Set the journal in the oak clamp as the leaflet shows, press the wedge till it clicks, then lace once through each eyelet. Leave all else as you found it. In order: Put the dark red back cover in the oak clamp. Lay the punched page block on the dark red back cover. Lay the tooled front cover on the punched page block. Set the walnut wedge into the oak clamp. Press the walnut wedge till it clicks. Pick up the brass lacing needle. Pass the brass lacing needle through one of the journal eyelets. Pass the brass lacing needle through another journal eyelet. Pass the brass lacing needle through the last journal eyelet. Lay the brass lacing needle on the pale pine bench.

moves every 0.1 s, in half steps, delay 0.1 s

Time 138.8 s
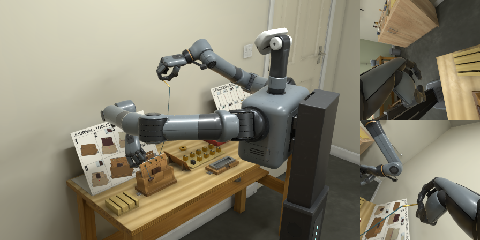C523 R482640677451587508418457463000t517539607i524549609m506544567r487542559e588655724 L464704615547586522513469594005t518469607i525438609m506456575r487460567e480637550

R518604484492524494500t502503499m500500501r500499501
R519602481492524494500
R520602483492524494500
R520602483492524494500
R520602483491524492500m500500501r500500501
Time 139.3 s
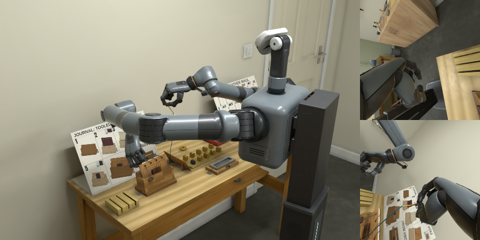C523 R487665673457590511410459484000t517538607i524549609m506544567r487541560e594671721 L464704615547586522513469594005t518469607i525438609m506456575r487460567e480637550

R517602482491524492500
R516602484492524494500
R517604486492524494500
R517604486491526492500e519550467
R517604486491528492500e516546465
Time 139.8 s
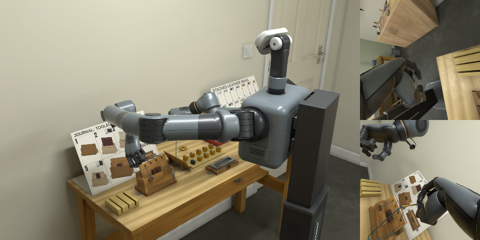C523 R493696668466593512407465511000t517538607i524549609m506544568r487541561e600687713 L464704615547586522513469594005t518469607i525438609m506456575r487460567e480637550

R515604489491528492500e517546461
R513604489489526493500e516544459
R512604490489528493500e516542457
R512604492489528493500e511538457
R512606492489528493500e509534455
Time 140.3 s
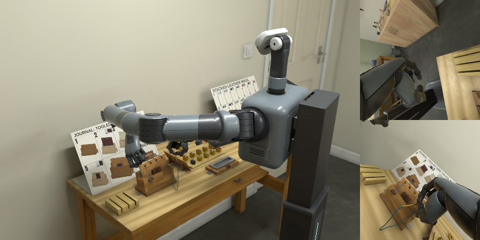C523 R497725665476597510411474539000t517538607i524549609m506544568r487541561e604700702 L464704615547586522513469594005t518469607i525438609m506456575r487460567e480637550

R511604494491530492500e507532456
R511602494491530492500e505528455
R511600494489528493500e503526455
R509588495492520494500e501518464
R505572496497512497500e501512477
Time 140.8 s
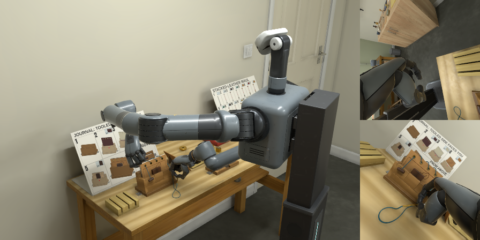C523 R500753663485599506424485563000t517538607i524549609m506544568r487541561e606708690 L464704615547586522513469594005t518469607i525438609m506456575r487460567e480637550

R502554499e500506487
R500540500e500504494
R500526500
hold
hold
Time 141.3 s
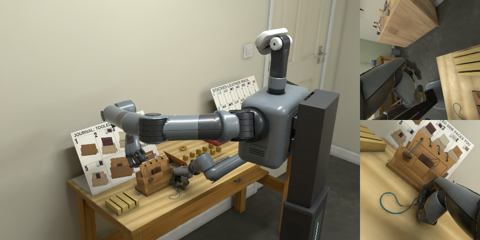C523 R501765663486599506426486565000t517538607i524549609m506544568r487541561e605710686 L464704616547586522513469594005t518469607i525438609m506456575r487460567e480637550

hold
hold
hold
hold
hold
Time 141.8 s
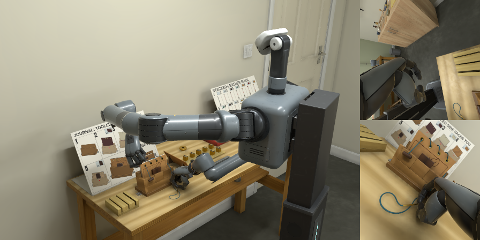C523 R501765663486599506426486565000t517538607i524549609m506544568r487541561e605710686 L464704615547586522513469594005t518469607i525438609m506456575r487460567e480637550

R500504500
R500508500
R500510500
R502510499
R500500500
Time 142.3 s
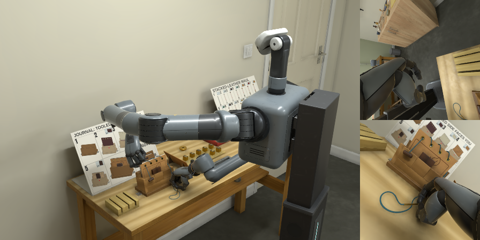C523 R501766663486599506426485565000t517538607i524549609m506544568r487541561e605710685 L464704615547586522513469594005t518469607i525438609m506456575r487460567e480637550

hold
R500500500
hold
hold
hold
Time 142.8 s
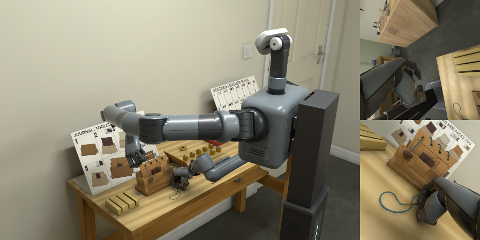C523 R501766663486599506426486565000t517538607i524550609m506544568r487541561e605710685 L464704615547586522513469594005t518469607i525438609m506456575r487460567e480637550

hold
hold
hold
hold
hold
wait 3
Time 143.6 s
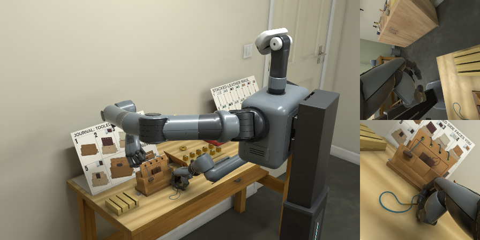C523 R501766663486599506426486565000t517538607i524550609m506544568r487541561e605710685 L464704615547586522513469594005t518469607i525438609m506456575r487460567e480637550

hold
Rt501501499i500498498
Rt500499500i500501500
hold
Rt500498500i500502500
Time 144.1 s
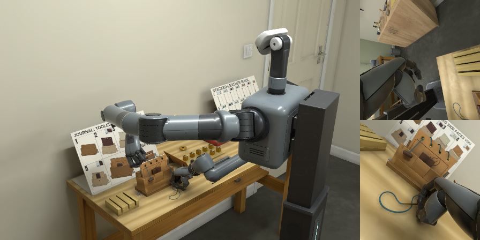C523 R501766663486599506426486565000t517538607i524550609m506544568r487541561e605710685 L464704615547586522513469594005t518469607i525438609m506456575r487460567e480637550

Rt500497500i500502500
Rt500496500i500504500
Rt500490501i501511500m500500503r500499503
Rt501486501i501512500m500499505r500499504
Rt501487501m500500505r500500504
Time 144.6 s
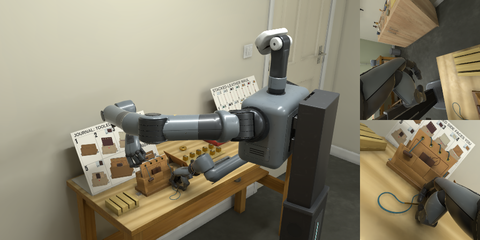C523 R501766663486599506426486565000t517533607i525556609m506544569r487541561e605710685 L464704615547586522513469594005t518469607i525438609m506456575r487460567e480637550

Rt501490501r500500503
R502492499t500493501i500501500m500500502
R502474499t500496500
R501448502t500503500r500500501
R501424502t500508499
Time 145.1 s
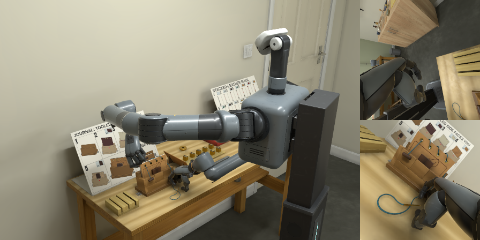C523 R501763663486599506426486565018t518519608i526564609m506544574r487540566e606710686 L464704615547586522513469594005t518469607i525438609m506456575r487460567e480637550

R509410508t500508500e502490520
R519404519e509486529
R526408530e515488529
R529416533e519488527
R526432528
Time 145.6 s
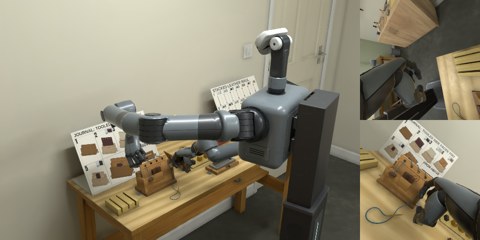C523 R504739667486599506426485565010t518528607i526564609m506544575r487540567e608707691 L464704615547586522513469594005t518469607i525438609m506456575r487460567e480637550

R519454519
R509476510
R503490503
hold
R500500500
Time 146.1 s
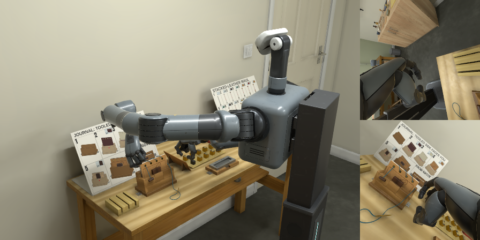C523 R508728671486599506426486565010t518528607i526564609m506544575r487540567e611706694 L464704615547586522513469594005t518469607i525438609m506456575r487460567e480637550

hold
R500500500
hold
hold
hold
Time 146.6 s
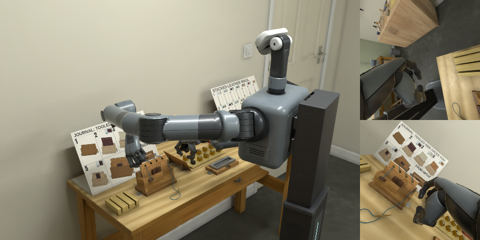C523 R508728671486599506426486565010t518528607i526564609m506544575r487540567e611706694 L464704615547586522513469594005t518469607i525438609m506456575r487460567e480637550

hold
hold
hold
hold
hold
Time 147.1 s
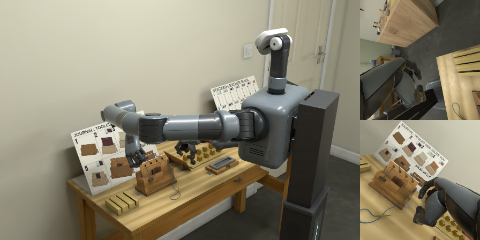C523 R508728671486599506426486565010t518528607i526564609m506544575r487540567e611706694 L464704615547586522513469594005t518469607i525438609m506456575r487460567e480637550

done
